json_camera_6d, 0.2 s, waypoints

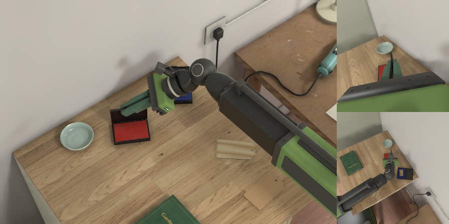R -119 -7 1573, -82 39 41, -15 -85 50, 6. Camera 1359, -1 -57 -82
{"arm": {"position": [-0.119, -0.007, 1.573], "rotation": [-0.546, -0.346, -0.763, -0.153, -0.855, 0.496], "gripper": 0.006}}

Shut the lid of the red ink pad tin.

{"arm": {"position": [-0.117, 0.013, 1.562], "rotation": [-0.563, -0.116, -0.818, -0.147, -0.960, 0.237], "gripper": 0.005}}
